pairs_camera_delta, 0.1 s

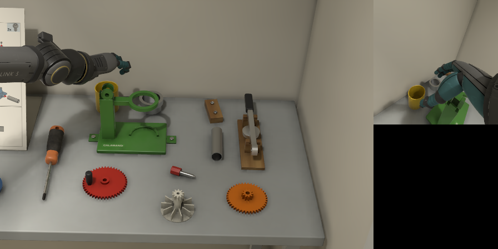R -181 -111 1328, -13 23 96, 93 -31 20, 70, tips 12 -1 105, 18 81 105, 3 81 105. Base. Camera 911, 4 -77 -64

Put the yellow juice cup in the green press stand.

position x=-3 y=-4 z=+30 rotation rx=+4.7 ry=+5.5 rz=+9.3 grip=+1 thumb thumb_x=+0 thumb_y=+0 thumb_z=+0 index index_x=+1 index_y=-1 index_z=+0 middle middle_x=+0 middle_y=+0 middle_z=+0
